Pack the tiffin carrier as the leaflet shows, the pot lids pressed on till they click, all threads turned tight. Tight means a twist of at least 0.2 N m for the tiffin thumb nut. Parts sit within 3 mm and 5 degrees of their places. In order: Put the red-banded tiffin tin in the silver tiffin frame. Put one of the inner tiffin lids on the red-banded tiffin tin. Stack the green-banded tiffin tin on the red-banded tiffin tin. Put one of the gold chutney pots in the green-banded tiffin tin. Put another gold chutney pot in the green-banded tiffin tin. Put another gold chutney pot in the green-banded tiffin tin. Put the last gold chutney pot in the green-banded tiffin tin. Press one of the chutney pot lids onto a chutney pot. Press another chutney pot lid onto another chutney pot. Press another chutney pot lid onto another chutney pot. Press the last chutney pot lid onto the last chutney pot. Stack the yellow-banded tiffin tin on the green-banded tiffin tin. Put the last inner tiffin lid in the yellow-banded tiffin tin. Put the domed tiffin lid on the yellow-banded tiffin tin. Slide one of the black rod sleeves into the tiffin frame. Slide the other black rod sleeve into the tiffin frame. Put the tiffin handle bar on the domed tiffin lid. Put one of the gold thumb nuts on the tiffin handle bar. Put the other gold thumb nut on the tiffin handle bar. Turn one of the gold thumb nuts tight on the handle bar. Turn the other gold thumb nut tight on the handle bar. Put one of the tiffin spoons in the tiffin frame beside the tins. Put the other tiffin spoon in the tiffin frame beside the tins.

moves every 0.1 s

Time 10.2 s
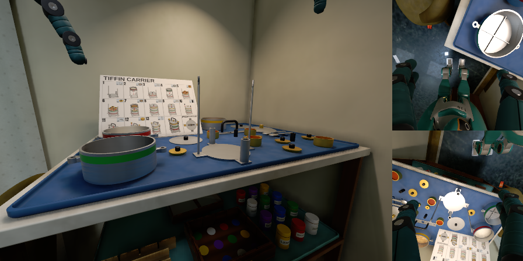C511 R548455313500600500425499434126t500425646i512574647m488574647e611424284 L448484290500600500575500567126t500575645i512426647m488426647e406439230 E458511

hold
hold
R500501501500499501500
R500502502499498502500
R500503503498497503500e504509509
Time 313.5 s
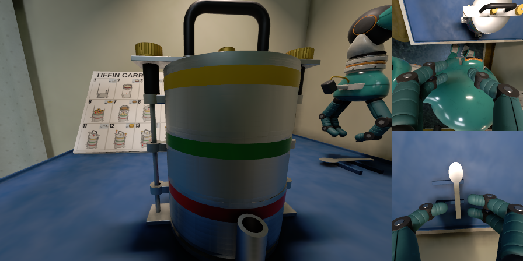C511 R597522331499600501494499600038t500472637i512527638m488527638e613455258 L483439260500600500600500499032t500525645i512476647m488476647e419410285 E516511

Rt500455509i500543509m500543509
Rt500467502
Rt500482498i500516499m500515499
Ri500509498m500509498
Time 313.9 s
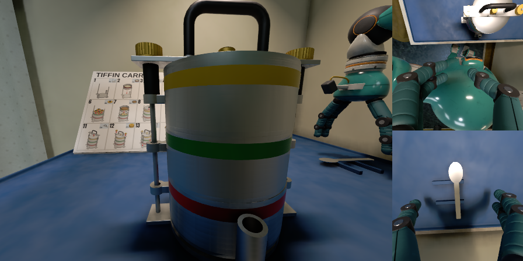C511 R597522331499600501494499600121t500429647i512567648m488567648e613455258 L483439260500600500600500499032t500525645i512476647m488476647e419410285 E516511

Rt500498499i500505499m500506499
R500500500500502499500
R500500500500509497500
R499500501500517494500t500501501i500499501m500498501
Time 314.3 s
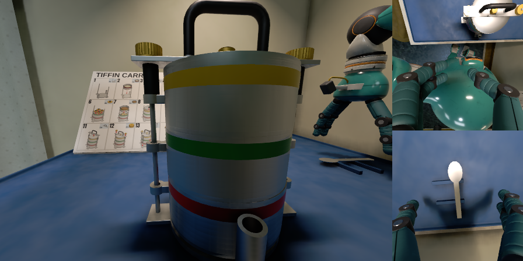C511 R597522331500600501497499600126t500425646i512573647m488574646e613455258 L483439260500600500600500499032t500525645i512476647m488476647e419410285 E516511

R499500501501524492500t500501500i500499500m500498500
R498500500503528491500t500505500i500495500m500495500
R499501500504530490500e491489504
R499501500506532489500t500508500i500492500m500492500
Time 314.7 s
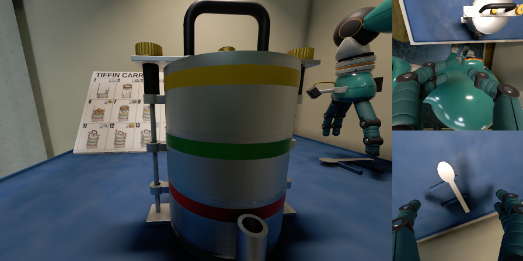C511 R597522331513599501532494594125t500428646i512570647m488570647e610452260 L483439260500600500600500499032t500525645i512476647m488476647e419410285 E516511

R498501500507533489500t500504501i500498501m500498501
R498501500508532489500t500510503i500492502m500492502
R499500500510532489500t500504499i500494499m500494499
R499501500511531489500t500508499i500491499m500491499
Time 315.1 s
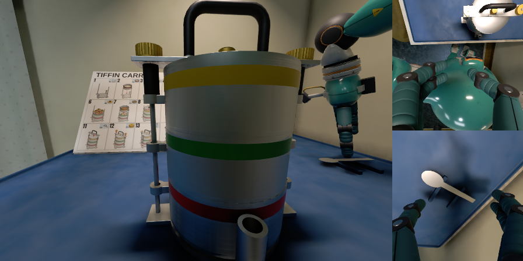C511 R597522331532595501573474563107t500438648i512562648m488562648e605449263 L483439260500600500600500499032t500525645i512476647m488476647e419410285 E516511

R499501500513531489500t500505498i500492499m500492499
R498501500514531489500t500507499i500490499m500490499
R498501500515530489500t500506500i500489500m500489500
R498501500516529489500t500507500i500489500m500489500
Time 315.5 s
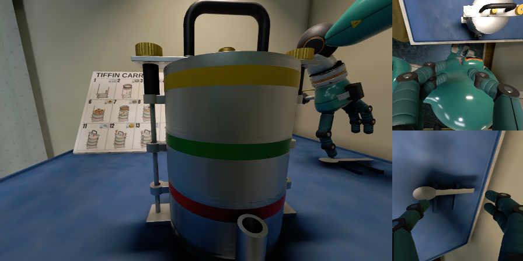C511 R597523331548587501586452519089t500445646i512551647m488551647e600449267 L483439260500600500600500499032t500525645i512476647m488476647e419410285 E516511

R499501500518528489500t500507500i500488500m500488500
R499502500519527489500t500507500i500488500m500488500
R498502500520526489500t500507500i500488500m500488500
R499502500521526489500t500508500i500488500m500488500e483501509
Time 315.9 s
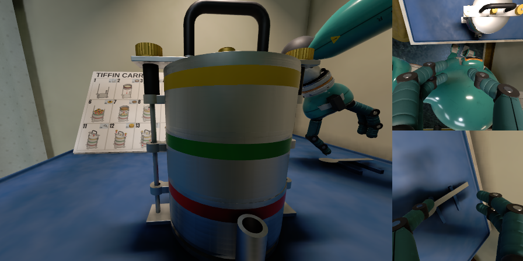C511 R596523331562579501577440476070t500452646i512539647m488539647e594450271 L483439260500600500600500499032t500525645i512476647m488476647e419410285 E516511

R499502500523525490500t500509500i500489500m500489500
R499501500524523490500t500509500i500492500m500492500
R498502500523521490500t500512500i500495500m500495500
R498502501522519490500t500512500i500495500m500495500
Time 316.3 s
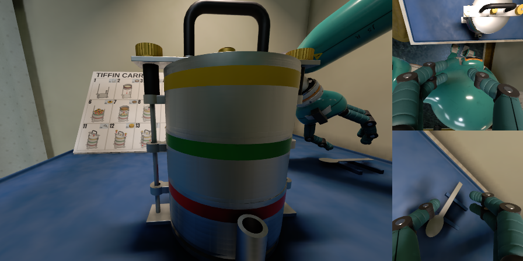C511 R596523331575566501547447429046t500464646i512527647m488527647e588451274 L483439260500600500600500499032t500525645i512476647m488476647e419410285 E516511

R499502500520516492500t500512500i500495500m500495500
R500502500516512494500t500513500i500495500m500495500
R500501500509507496500t500506500i500495500m500495500
Rt500506500i500495500m500495500
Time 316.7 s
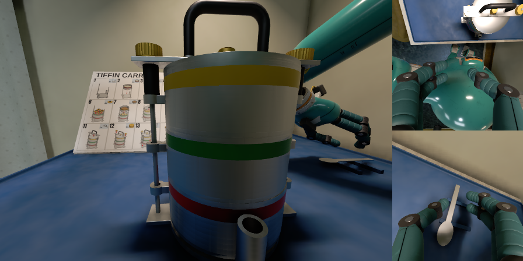C511 R596524331582557501528462412026t500478646i512521647m488522647e584454277 L483439260500600500600500499032t500525645i512476647m488476647e419410285 E516511

Rt500507497i500494498m500494498
Rt500502500i500499500m500499500
Ri500499500m500499500
Ri500501501m500501501
hold
R500500499
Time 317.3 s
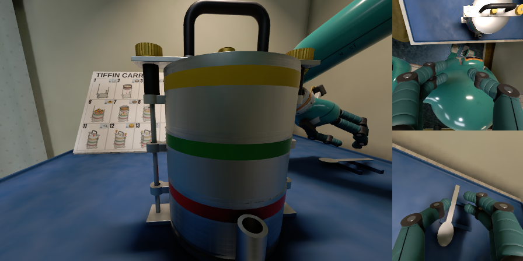C511 R596524331582557501527462412021t500480646i512518647m488518647e584454277 L483439260500600500600500499032t500525645i512476647m488476647e419410285 E516511

hold
hold
R500502500
R499510500
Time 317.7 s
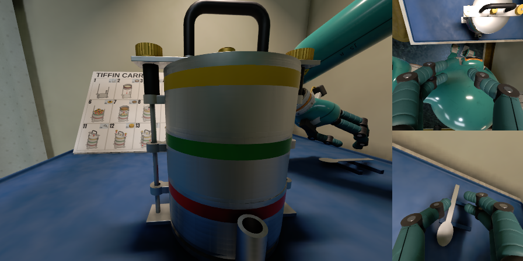C511 R596524331582557501527462412021t500480646i512518647m488518647e584454277 L483439260500600500600500499032t500525645i512476647m488476647e419410285 E516511

R499519500500500501500
R499521501
R500517501
R500512500
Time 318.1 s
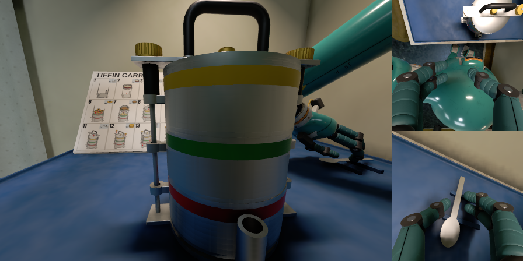C511 R596532331582558501528462412021t500480646i512518647m488518647e583459278 L483439260500600500600500499032t500525645i512476647m488476647e419410285 E516511

R500509499
hold
hold
Rt500505500i500496500m500496500
Ri500495500m500495500
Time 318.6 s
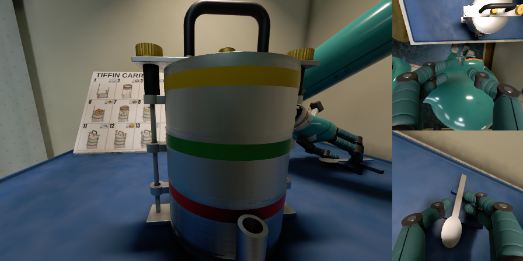C511 R596534331582558501528462412017t500483646i512517647m488517647e583460278 L483439260500600500600500499032t500525645i512476647m488476647e419410285 E516511

Rt500506500i500495500m500495500
Rt500506500i500495500m500495500
Rt500505500i500495500m500495500
Rt500506500i500495500m500495500
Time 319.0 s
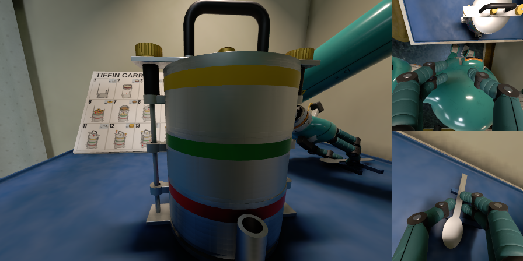C511 R596534331582558501528462412006t500488646i512511647m488512647e583461278 L483439260500600500600500499032t500525645i512476647m488476647e419410285 E516511

Rt500501500i500494500m500499500
Rt500500499i500494500
Rt500504498i500499499m500495498
Rt500508497i500498498m500492497
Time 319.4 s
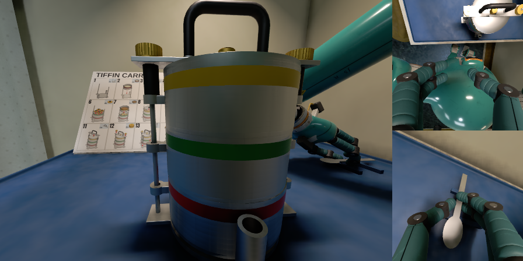C511 R596534331582558501528462412003t500489646i512506646m488512647e583461278 L483439260500600500600500499032t500525645i512476647m488476647e419410285 E516511

Rt500512495i500496497m500490496
Rm500489496
Rt500508497m500490496
Rt500504499i500501501m500491497
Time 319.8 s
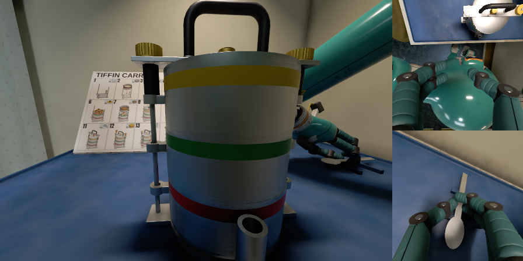C511 R596534331582558501528462412000t500492645i512503644m488513648e583461278 L483439260500600500600500499032t500525645i512476647m488476647e419410285 E516511

Rt500503499i500502501m500492497
hold
hold
R500489500501500501500i500501500
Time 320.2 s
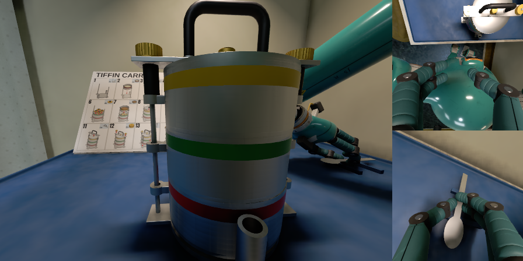C511 R596534331582558501528462412001t500491646i512505645m488513647e583461278 L483439260500600500600500499032t500525645i512476647m488476647e419410285 E516511

R500479500502499503500
R499476499505498508500
R497480498508498513500
R494481497509498515500
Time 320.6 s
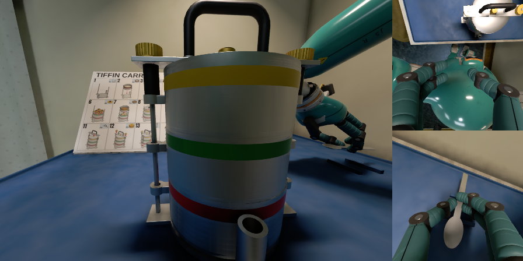C511 R595524331573568509535475410001t500491646i512505645m488513647e590452274 L483439260500600500600500499032t500525645i512476647m488476647e419410285 E516511

R490482495509497516500
R486483494509497516500
R484485493509497516500
R482488492509497515500
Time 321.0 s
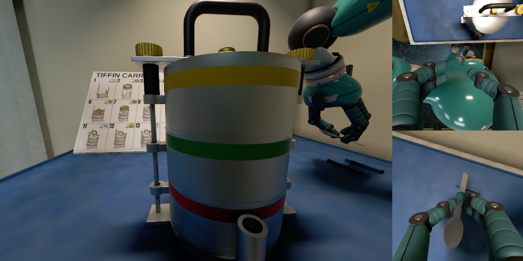C511 R589519329557579521541494409001t500491646i512505645m488513647e601445265 L483439260500600500600500499032t500525645i512476647m488476647e419410285 E516511

R480489492509497515500e517489482
R479491492509497515500
R479492492509498516500
R480494492509498515500
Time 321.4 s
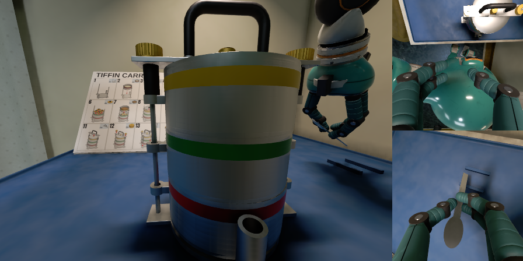C511 R578514326535586536543519412001t500491646i512505645m488513647e609442257 L483439260500600500600500499032t500525645i512476647m488476647e419410285 E516511

R482495492508497514500
R488498495504498509500
hold
hold
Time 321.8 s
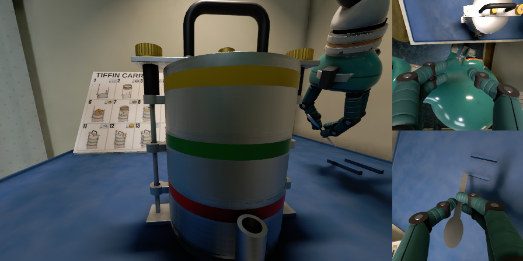C511 R574513324525587542543529414001t500491646i512505645m488513647e613442253 L483439260500600500600500499032t500525645i512476647m488476647e419410285 E516511

R500500500500500500500
hold
hold
B493503497
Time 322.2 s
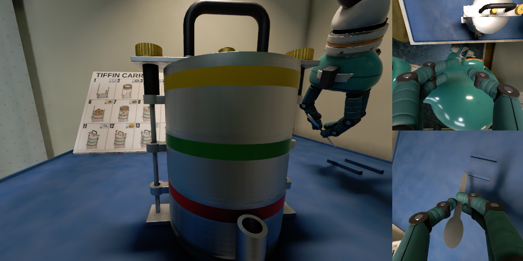C511 R574513324525587542543529414001t500491646i512505645m488513647e613442253 L483439260500600500600500499032t500525645i512476647m488476647e419410285 E516511

B481507493
B468512488
B457517485
B449521482
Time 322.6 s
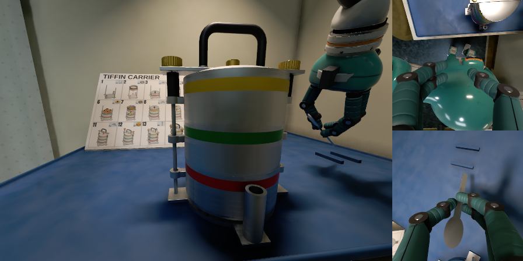C511 R574513324525587542543529414001t500491646i512505645m488513647e614442256 L483439260500600500600500499032t500525645i512476647m488476647e420410287 E516511

B444522480
B443522479
B446522480
B452520482
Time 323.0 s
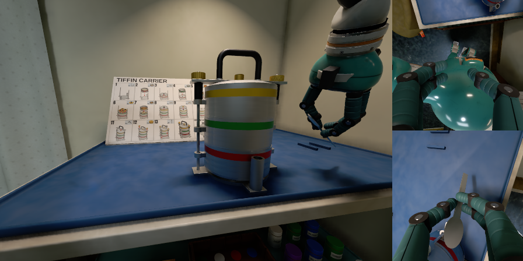C511 R574513324525587542543529414001t500491646i512505645m488513647e613442253 L483439260500600500600500499032t500525645i512476647m488476647e419410285 E516511

B461516485
B472511489
B485505495
hold
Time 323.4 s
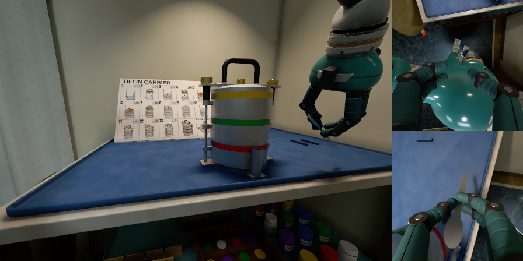C511 R574513324525587542543529415001t500491646i512505645m488513647e614442253 L483439260501600501600499499032t500525645i512476647m488476647e419410286 E516511

hold
hold
hold
hold
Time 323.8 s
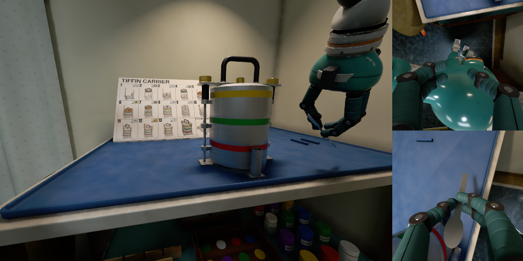C511 R574513324525587542543529414001t500491646i512505645m488513647e613442253 L483439260500600500600500499032t500525645i512476647m488476647e419410285 E516511

hold
hold
hold
hold
hold
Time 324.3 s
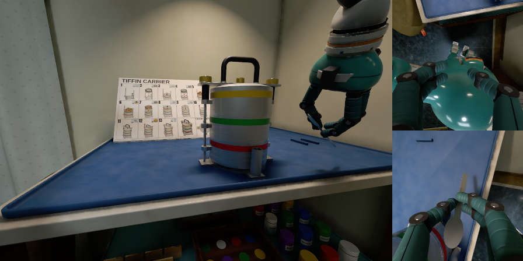C511 R574513324525587542543529414001t500491646i512505645m488513647e613442253 L483439260500600500600500499032t500525645i512476647m488476647e419410285 E516511

R494497497502505506500
R487494495504511511500
R484493494505513513500
R484493493505513513500
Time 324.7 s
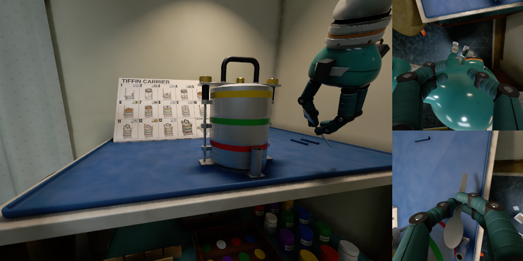C511 R569511323520588544528538412001t500491646i512505645m488513647e614442252 L483439260500600500600500499032t500525645i512476647m488476647e419410285 E516511

R484493493504513514500
R484493494504513514500
R484494494503513514500
R484494493503513514500
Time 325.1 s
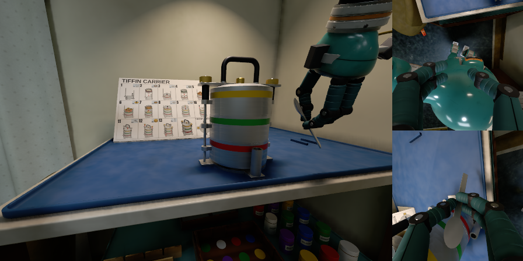C511 R562508320511588546501547412001t500491646i512505645m488513647e615442251 L483439260500600500600500499032t500525645i512476647m488476647e419410285 E516511

R484494493503513514500e501497497
R484493494502513514500
R484493494502512514500
R484493494502512514500
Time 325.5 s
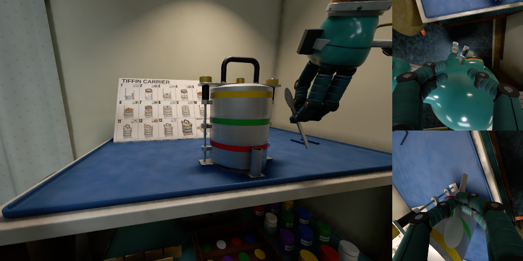C511 R555506318502587549475548416001t500491646i512505645m488513647e616442250 L483439260500600500600500499032t500525645i512476647m488476647e419410285 E516511

R484493493501513514500
R485494493501513515500
R484494494501512515500
R484493494500512515500
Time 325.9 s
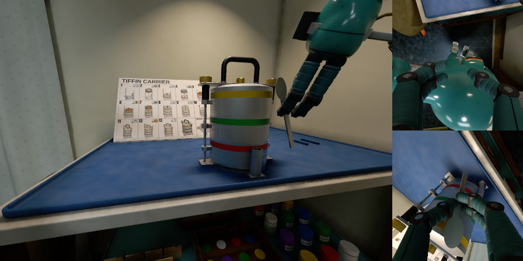C511 R549503315494586551452543423001t500491646i512505645m488513647e616443249 L483439260500600500600500499032t500525645i512476647m488476647e419410285 E516511

R484493493500512515500
R484494493500512514500e498497500
R484493494499512514500e500498500
R485494495499511514500e500502501
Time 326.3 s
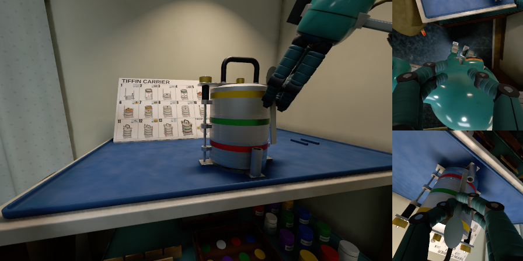C511 R541500313486583554431531434001t500491646i512505645m488513647e616443250 L483439260500600500600500499032t500525645i512476647m488476647e419410285 E516511

R490500500499507509500e499503503
R496504506
R498505508
R499506506
